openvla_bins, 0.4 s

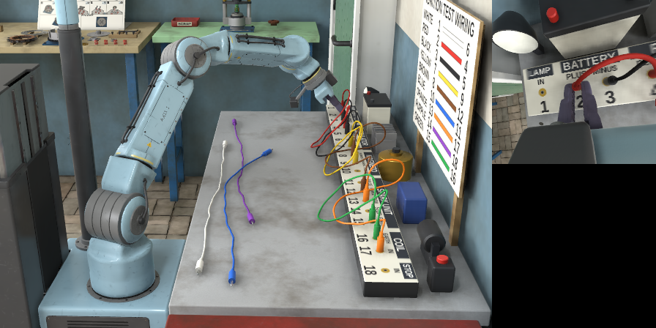R 256 -159 1813, 67 70 25, -5 38 -92, 10. Base. Camera 597, -1 -93 -38

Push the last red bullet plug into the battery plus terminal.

128 134 130 128 128 128 0 128 128 128
